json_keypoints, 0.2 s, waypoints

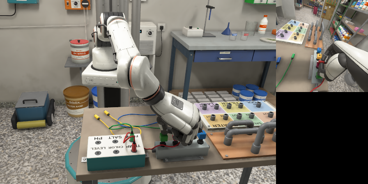R 696 377 82, -27 3 -96, 12 99 0, 0, tips 25 52 154, 25 85 157, 9 62 106, -14 57 93, -30 56 84. Base. Camera 1348 288 547, -90 -7 -43, -9 100 3
{"arm": {"points": [728.6, 373.0, 197.4, 694.4, 367.1, 82.1, 696.9, 387.2, 82.1], "thumb": [24.6, 51.8, 154.2], "index": [25.2, 84.9, 156.9], "middle": [9.3, 61.7, 105.8], "ring": [-13.9, 57.0, 93.3], "little": [-29.8, 55.7, 84.3]}, "base": [0.0, 0.0, 0.000]}

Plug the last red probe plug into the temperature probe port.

{"arm": {"points": [728.6, 372.8, 195.5, 694.3, 366.7, 80.2, 696.9, 387.1, 80.2], "thumb": [25.7, 61.7, 148.7], "index": [27.7, 71.3, 150.1], "middle": [9.3, 61.2, 101.2], "ring": [-13.9, 57.5, 89.8], "little": [-29.9, 55.7, 80.8]}}
